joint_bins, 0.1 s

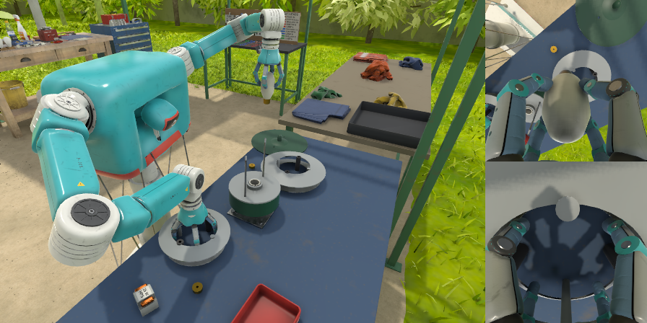R joints 59 54 -83 126 62 -78 54, 318 -200 39, 1 0 -100, 84 55 1, 111, tips 0 -63 125, 62 0 125, 0 62 126, -62 0 125. L joints 98 79 -70 110 -67 99 143, 401 299 372, 0 0 -100, 4 100 0, 45, tips 0 29 122, 30 0 122, 0 -29 122, -29 0 122. Torso joints 446. Base. Camera 629 -704 679, -26 80 -54, 95 31 1

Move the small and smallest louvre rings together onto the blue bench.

126 127 127 126 126 130 127 255 128 128 128 128 128 128 128 128 128 128 128 128 128 127 128 127 128 128 128 60 128 128 128 128 128 128 128 128 128 128 128 128 128 128 128 128
